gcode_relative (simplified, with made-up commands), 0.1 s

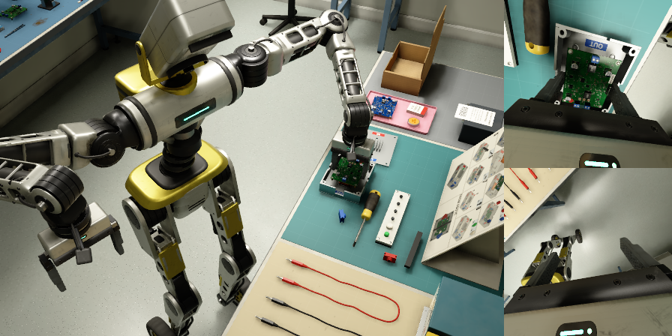R 310 -394 1199, 0 0 -100, 0 -100 0, 110. L 289 391 902, 0 0 -100, -92 -40 0, 79. Base. Camera 936 -515 2005, -54 45 -71, 65 76 -2

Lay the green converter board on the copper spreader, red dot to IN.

T2 G91 G1 X0.1 Y0.0 Z-8.2 A0.0 B0.0 C0.0 S73.3
